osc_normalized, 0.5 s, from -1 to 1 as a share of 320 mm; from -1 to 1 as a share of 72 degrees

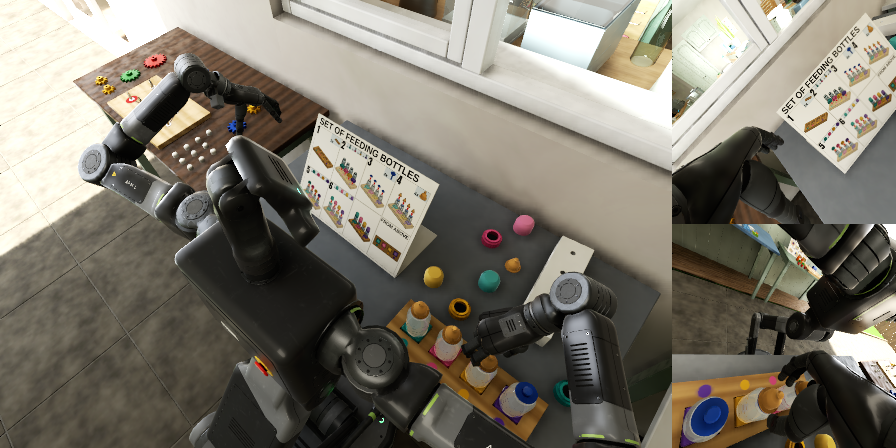R 224 -350 180, 0 0 -100, -75 66 0, 48, tips 15 16 125, 24 79 126, 6 78 125, -10 40 65, -21 39 59. L 329 433 294, 0 -1 -100, -94 34 0, 96, tips 15 12 123, 21 -106 124, 4 -106 125, -13 -107 122, -28 -104 102. Base. Camera -105 -338 974, 38 45 -81, 67 -74 -10

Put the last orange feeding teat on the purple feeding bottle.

[0.355, 0.083, -0.009, 0.002, 0.003, -0.253, -0.01, 0.000, 0.000, 0.000, 0.000, -0.004, -0.003, 0.000, 0.000, 0.000, 0.000, 0.000, 0.000, 0.000, 0.000, 0.000, 0.001, 0.000, 0.000, 0.000, 0.000, 0.000, -1.00, 0.000, 0.000, 0.000, 0.000, 0.000, 0.000, 0.000, 0.000, 0.000, 0.000, 0.000, 0.000, 0.000, 0.000, 0.000, 0.000, 0.000, 0.000]
